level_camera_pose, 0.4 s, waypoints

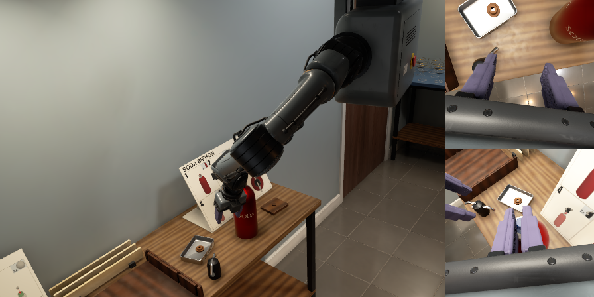R -6 705 1256, -79 58 -22, -27 0 96, 11. L -67 786 1102, -19 93 32, 90 3 42, 63. Base. Camera 1768, -5 43 90, 99 11 0
R498676564421558478473500596011 L483696526481593532590503542063 B500500500

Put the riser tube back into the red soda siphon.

R498677564421558478473500596000 L483697526
